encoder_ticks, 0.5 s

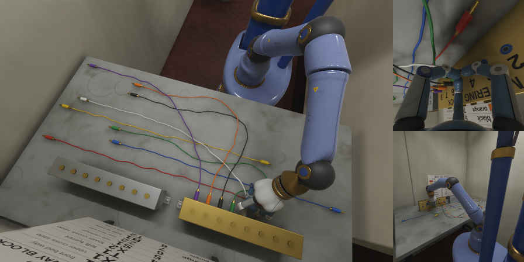R joints -27 35 -18 76 -15 52 18, 675 75 58, 40 -28 -88, 92 12 38, 8, tips 0 -5 129, 13 7 131, -13 8 131. Torso joints 397. Base. Camera 705 -96 676, -34 -9 -94, -30 95 2
1743,2446,1848,2914,1881,2635,2249,8,0,-5,129,13,7,131,-13,8,131,397,0,0,2048

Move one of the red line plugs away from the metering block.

1731,2382,1850,2952,1875,2658,2236,24,0,-20,133,18,11,132,-18,10,132,397,0,0,2048
